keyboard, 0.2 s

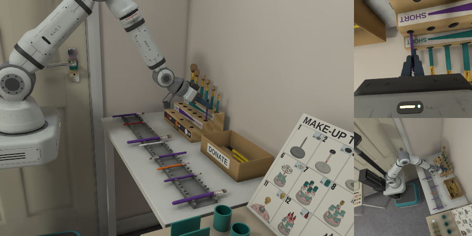R 136 372 1173, 79 55 28, -33 -1 95, 5. Camera 522, 2 35 94, 100 -4 0

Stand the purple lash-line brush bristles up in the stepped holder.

> a1 f14 s1 x5
